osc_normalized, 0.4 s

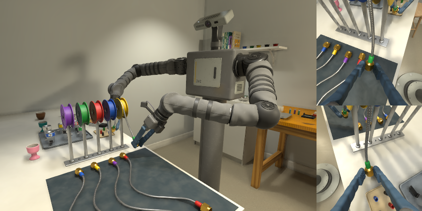R 556 -302 68, 37 49 -79, 91 -35 21, 24. L 580 -26 70, 31 -54 -79, -95 -22 -23, 24. Camera 1012 597 407, -65 -73 -21, -75 67 0

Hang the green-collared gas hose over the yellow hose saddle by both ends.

[0.040, 0.276, -0.099, 0.345, -0.035, -0.005, 0.99, -0.003, -0.282, -0.105, -0.340, 0.031, -0.012, 1.00]
